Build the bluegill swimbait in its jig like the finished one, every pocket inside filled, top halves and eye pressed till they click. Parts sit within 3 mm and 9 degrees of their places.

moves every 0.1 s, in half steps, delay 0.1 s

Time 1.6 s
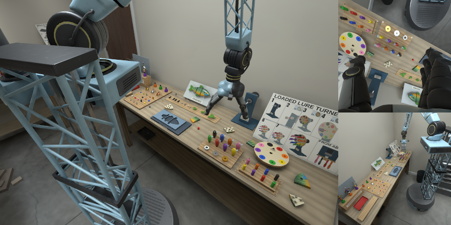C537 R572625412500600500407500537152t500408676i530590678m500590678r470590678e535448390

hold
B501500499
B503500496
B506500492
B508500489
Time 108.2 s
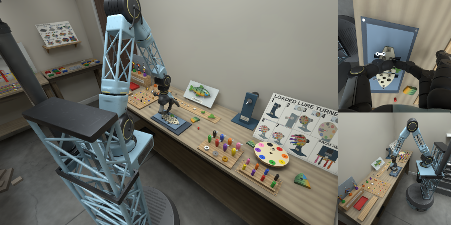C537 R491683491506600507566491575003t500485658i530611668m500511661r470611667e456512444

R487516477
R495508491
hold
R500500500
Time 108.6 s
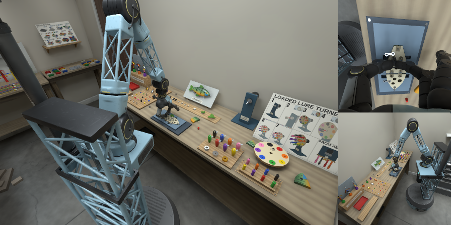C537 R489686488506600506569491572003t500485658i530611668m500511661r470611667e455512444

hold
R500500500500502500500t500501499
R497502499i500502499m500497498r500502499
R497506499i500503498r500503498
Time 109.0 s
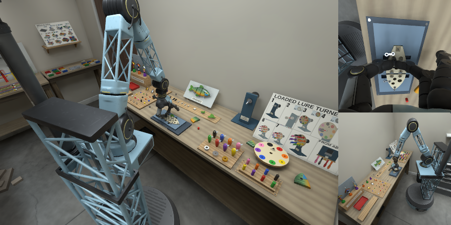C537 R489686488506600506570492571003t500485658i530611667m500511660r470612667e455513444

R501506497t500501500i500504497r500504497
R504506498i500504497m500498499r500504497
R505506497i500504497r500504497
R504508498
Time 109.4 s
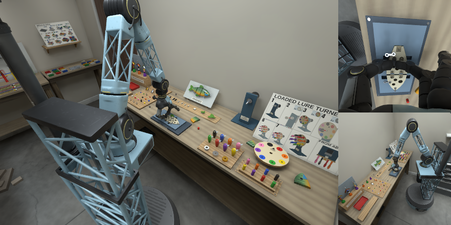C537 R490687488506600506570492571003t500485658i530616664m500511660r470616664e456513445

R502508499i500503498r500502498
R500506500r500502498
Ri500501499
Ri500503498r500502499
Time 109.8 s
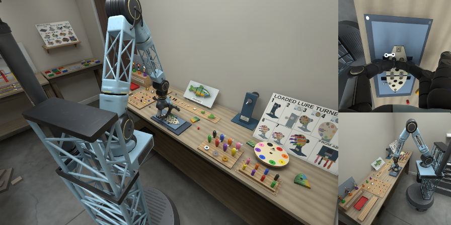C537 R490688488506600506570492571003t500485658i530619662m500511660r470618662e457514446

hold
Ri500501499
Rm500499499
Rt500501500
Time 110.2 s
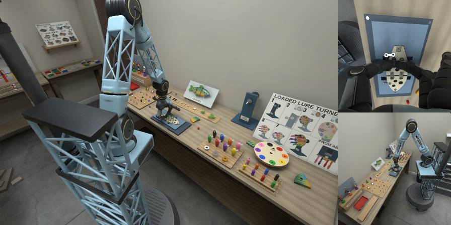C537 R490688488506600506570492571003t500485658i530620661m500511660r470620661e457514446

R500498500t500499500m500501500
hold
Rt500498500m500501500
Rt500496500i500502499m500504500r500502498
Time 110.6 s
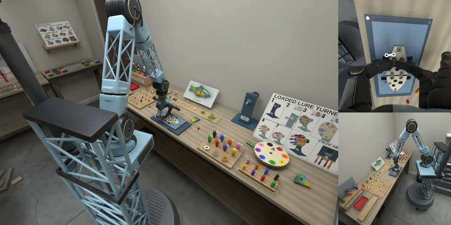C537 R490688488506600506570492571005t500484658i530620661m500512660r470620661e457514446

Rt500493500i500503497m500508500r500503497
Rt500491500i500503497m500510500r500504497
Rt500489500i500503498m500511500r500503497
Rt500493500
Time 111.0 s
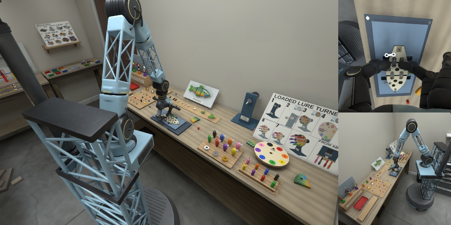C537 R490688488506600506570492571023t500475658i530623658m500522660r470624658e457514446

Ri500501499r500501499
Rt500498500
Rt500499500
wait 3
R501496502
R502482515
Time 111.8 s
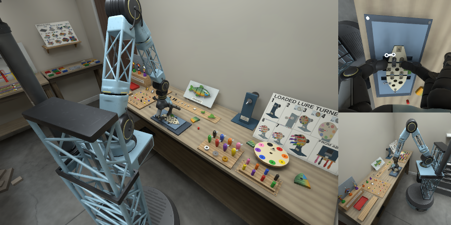C537 R490688488506600506570492571032t500471658i530624657m500526660r470625657e457514446

R504466537
R507466571498502501500e466506517
R511476603496504502500
R513490627
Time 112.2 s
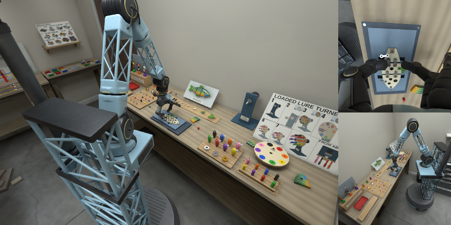C537 R491682497505600506570492571032t500471658i530624657m500526660r470625657e451515449

R514494634496502502500
R515498635497504504500
R515502638497504504500
R515508635499504503500
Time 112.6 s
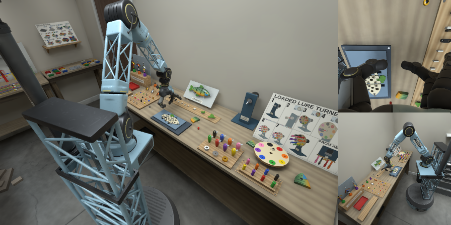C537 R494681524503600502572496569032t500471658i530624657m500526660r470625657e451525463

R514510634499504503500
R514512632499504503500
R514512629499502503500
R512512612501502502500
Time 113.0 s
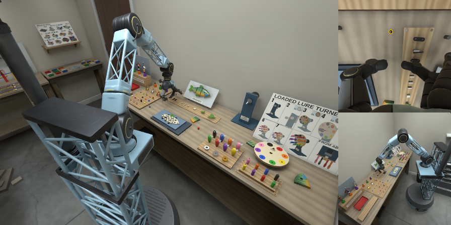C537 R496683551501600500574500567032t500471658i530624657m500526660r470625657e452540478

R511510590
R507508553
hold
hold
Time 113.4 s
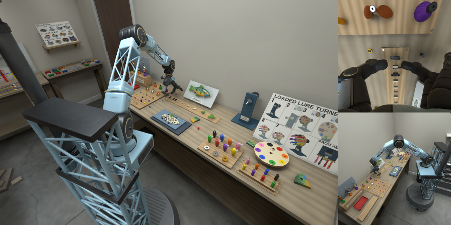C537 R498685567500600499574500567032t500471658i530624657m500526660r470625657e454549484

hold
R502500499500500500500
hold
hold
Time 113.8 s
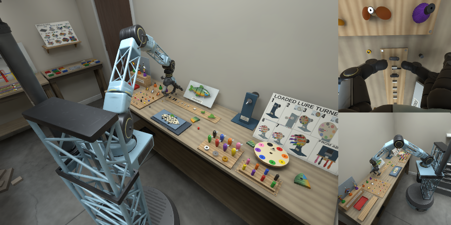C537 R498685567500600500574500567032t500471658i530624657m500526660r470625657e454549484

R500518500500498500500
R499534498500496500500
R501538497
R501524497
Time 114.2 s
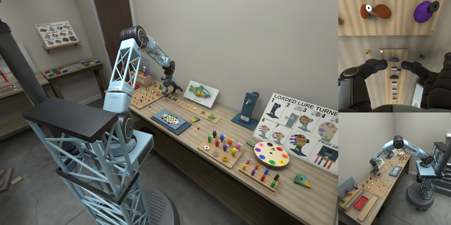C537 R498689567500600500573500568032t500471658i530624657m500526660r470625657e455551486

hold
hold
R500500500
R500500500
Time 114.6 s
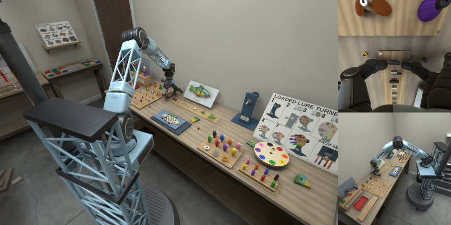C537 R498691567500600500573500568032t500471658i530624657m500526660r470625657e455552486

hold
Rt500504500m500496500
Rt500506500m500495500
Rm500495500
Rm500495500
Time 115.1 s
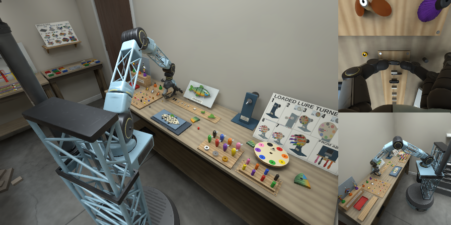C537 R498691567500600500573500568025t500475658i530624657m500523661r470625657e455552486

Rt500499499i500499501m500497498r500499501
Rt500500499i500495504m500496498r500494505
Rt500502498i500494505m500496498r500493506
Rt500502499i500493505r500492506
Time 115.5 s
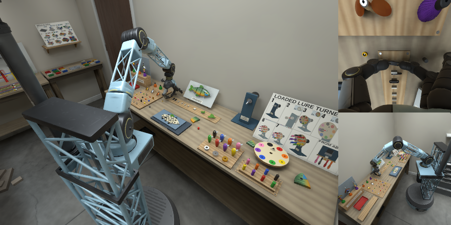C537 R498691567500600500573500568024t500474658i530621660m500521660r470620661e455552486

Ri500494504r500492506
Ri500495504r500493505
hold
R499498498i500497502
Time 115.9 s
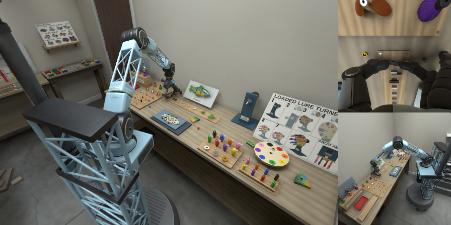C537 R498691567500600500573500568024t500474658i530614665m500521660r470612667e455552486

R500490491500494500500i500496503
R498482480500486500500
R498482460500470500500
R496488443500454500500
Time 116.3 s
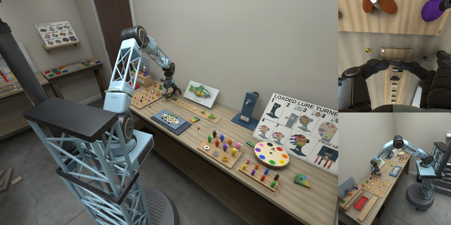C537 R498689563500600500566500575024t500474658i530611667m500521660r470611667e456548483

R496492431500440500500e519452460
R496492427498434501500e522452458
R494494428498438501500e524456457
R494494435498448501500e523462460
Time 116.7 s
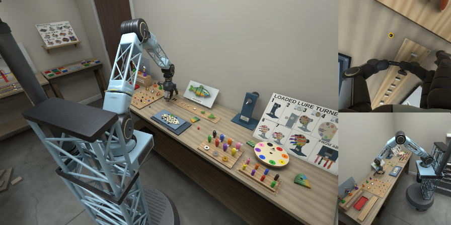C537 R497687549501600500528500596024t500474658i530611668m500521660r470611667e460538474

R497498458498468501500e513478474
R498498485
R500502500
hold
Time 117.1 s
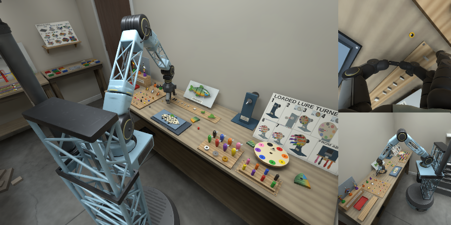C537 R496687544500600500514500599024t500474658i530611668m500521660r470611667e462535471

hold
R499486473500526500500
R496474443502552499500
R496470422502574499500
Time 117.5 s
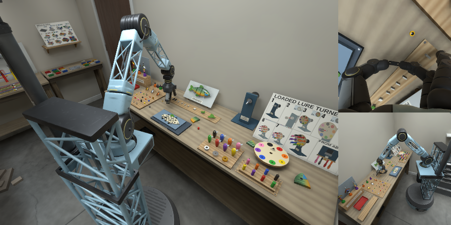C537 R496685538500600500531500595024t500474658i530611668m500521660r470611667e459531468

R496480418502588499500
R498490421500596500500
R497492424499598498500
R498494426499598498500m500498500r500499501
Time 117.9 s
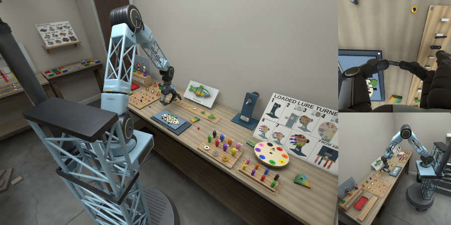C537 R496682522501600501582499557024t500474658i530611668m500521660r470611667e451524462

R497496429499600498500
R498498426499600498500e447488491
R497500424498598496500e449492494
R496504422496594497500e456494495
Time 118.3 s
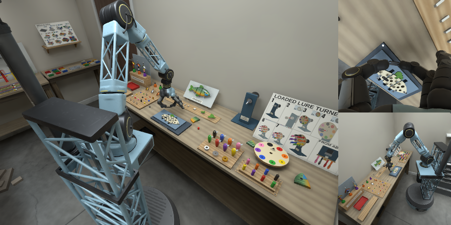C537 R495681507502600500600498491024t500474658i530611668m500521661r470610668e442521459

R496508422497588499500e465496494
R498518430499570498500
R498524446499548498500
R499520469497524499500
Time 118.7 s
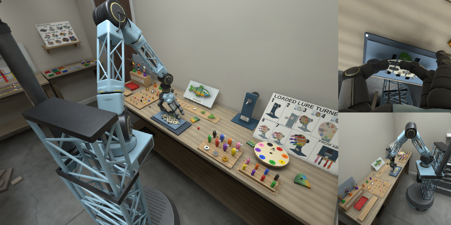C537 R494684494502600499582497443024t500474658i530611668m500521661r470610668e437521459

hold
hold
hold
R501500502500500500500
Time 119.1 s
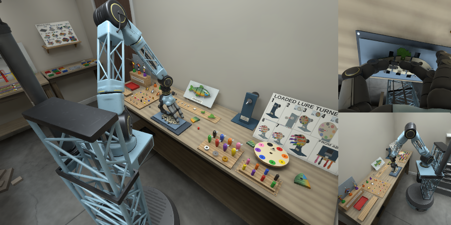C537 R494686492502600497580497440024t500474658i530611668m500521661r470610668e437521459

Rt500502499i500501500r500501499
R499502503i500502499r500502498
R498502501499502498500i500503498r500504497
R499504498i500503497r500504497
R498506496500500500500i500504497r500504497
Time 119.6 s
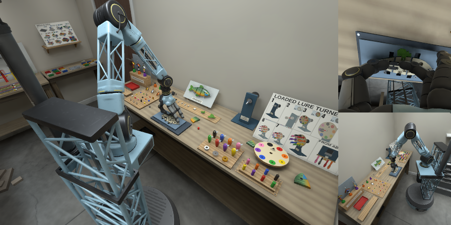C537 R494686492503600497579496439024t500474658i530613666m500522661r470613666e436522460

R498508496t500501500i500504497m500498499r500504497
R498506496
R499504498i500502498r500503498
R500504500i500502498
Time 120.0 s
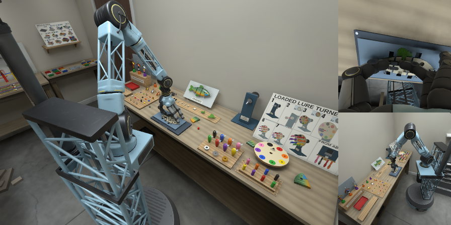C537 R494687492503600497580496440024t500474658i530617663m500521661r470617663e437522460

Rr500502499
Ri500502499
hold
Rr500501499
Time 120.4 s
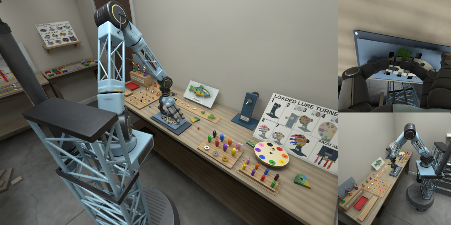C537 R494688492503600497580496440024t500474658i530620661m500521660r470620661e437523461

Rm500499500
Rt500501500r500501499
Rt500499500m500501500r500500501
hold
Rt500498500m500502500
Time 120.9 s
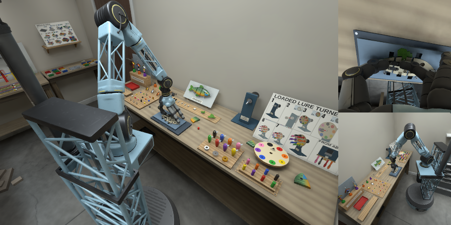C537 R494688492503600497580496440024t500474658i530620661m500522661r470621660e437523461

Rt500496500i500502498m500505500r500502498
Rt500497500i500503497r500505496
Ri500504497
Ri500503497r500505496
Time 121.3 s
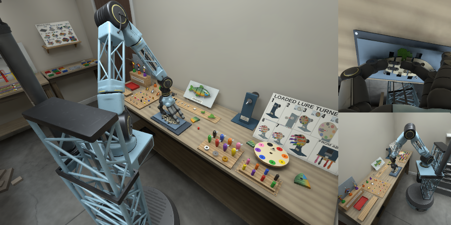C537 R494688492503600497580496440031t500471658i530622659m500526661r470619662e437523461

Ri500502498m500500499r500504496
R500496500500498500500r500503497
R504480511500484500500
R507466526500464500500t500501500
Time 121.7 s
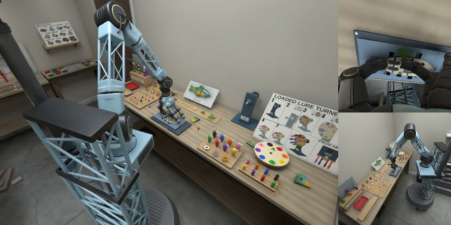C537 R494687492503600497581496441032t500471658i530624657m500526660r470624658e437522460

R511466540500438500500
R511480549501416502500
R514490554501406502500
R515494551501404502500
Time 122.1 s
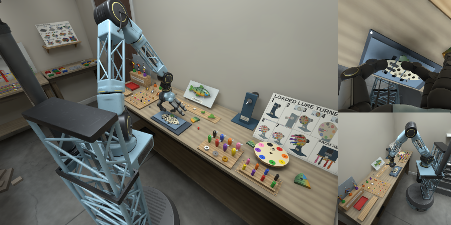C537 R496682500503600499599497484032t500471658i530624657m500526660r470624657e443520457

R512494546501402502500
R513496543501402502500
R513498543501402502500
R512500542501404502500
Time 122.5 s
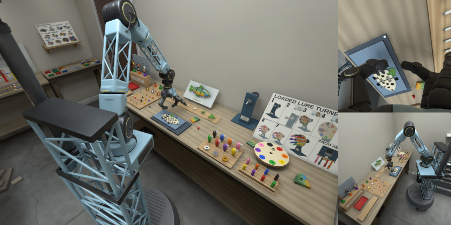C537 R499681510503600501586497550031t500471658i530624657m500526660r470624657e453520456

R511500540501404502500
R512500539501402502500e546508500
R511500540500402500500e545510503
R511502540500402500500e548512501
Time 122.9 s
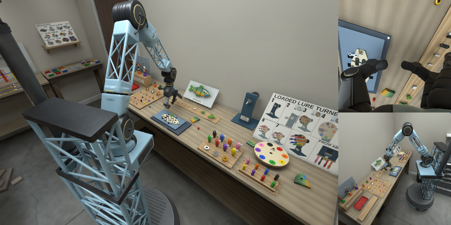C537 R501681518501600502534498594031t500471658i530624657m500526660r470624657e463522456

R511502540501404502500e553514501
R511502537501404502500
R510502538500402500500
R510504538500402500500
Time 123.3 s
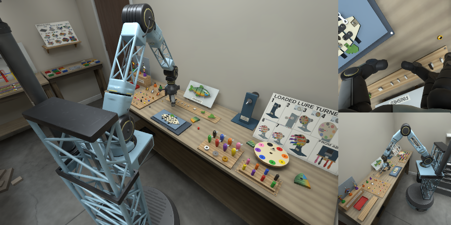C537 R503681526500600502467498594031t500471658i530624657m500526660r470624657e473525456

R512504542500402500500
R512502542500404500500
R510504543500404500500
R510504543500402500500
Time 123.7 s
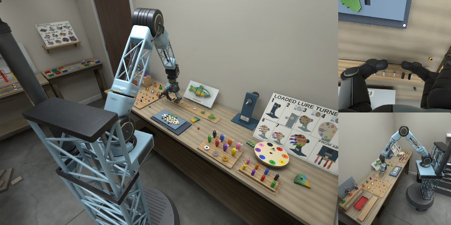C537 R505682534499600500414499552031t500471658i530624657m500526660r470624657e483530457

R511506544500402500500
R512506546502402499500
R513508548502404499500
R515508551500404500500
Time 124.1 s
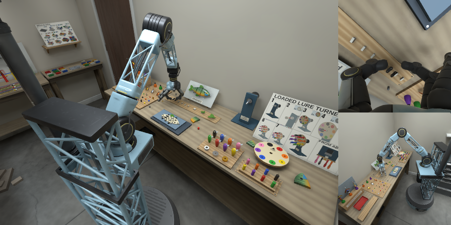C537 R507683543500600500401500485031t500471658i530624657m500526660r470624657e494537459

R515508556501408502500e544548517
R514508554503418501500e535546517
R508506535502448499500e522530511
Re509512504
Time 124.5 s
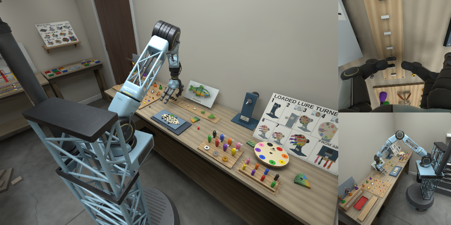C537 R510685554500600500428499431031t500471658i530624657m500526660r470624657e501546462

hold
R500500500
hold
R501510497
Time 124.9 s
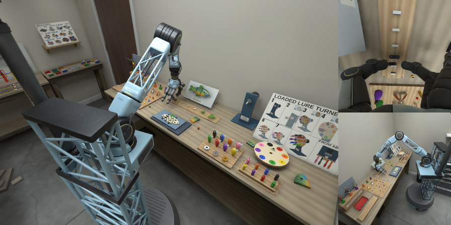C537 R510685555500600500430500428031t500471658i530624657m500526660r470624657e501547462

R503528494
R505538493
R503532496
R500516500
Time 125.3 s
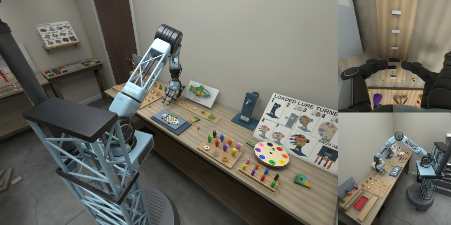C537 R511690554500600500430500428031t500471658i530624657m500526660r470624657e502549464

hold
R502502499
hold
hold
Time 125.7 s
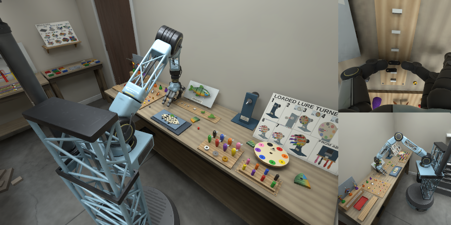C537 R511692554500600500430500428031t500471658i530624657m500526660r470624657e503550464

Rt500501500m500499500
Rt500505500m500495500
hold
Rt500504500m500495500
Rt500499500m500499500
